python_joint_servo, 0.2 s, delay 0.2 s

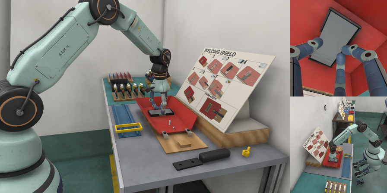R joints -13 30 86 -4 52 -59, 529 127 42, 3 0 -100, 28 96 1, 29, tips 0 -41 148, 11 9 147, -7 9 147. Torso joints 180. Base. Camera 29 -589 390, 48 82 -32, 87 -50 1
arm.servo_j([-0.234, 0.523, 1.493, -0.066, 0.913, -1.022])
arm.gripper.move(0.029)
arm.move_thumb(0.000, -0.041, 0.148)
arm.move_index(0.011, 0.009, 0.147)
arm.move_middle(-0.007, 0.009, 0.147)
torso.move(0.180)
base.move(0.000, 0.000, 0.000)

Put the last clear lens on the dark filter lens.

arm.servo_j([-0.245, 0.537, 1.484, -0.100, 0.918, -0.991])
arm.gripper.move(0.014)
arm.move_thumb(0.000, -0.031, 0.146)
arm.move_index(0.008, 0.004, 0.146)
arm.move_middle(-0.009, 0.005, 0.147)
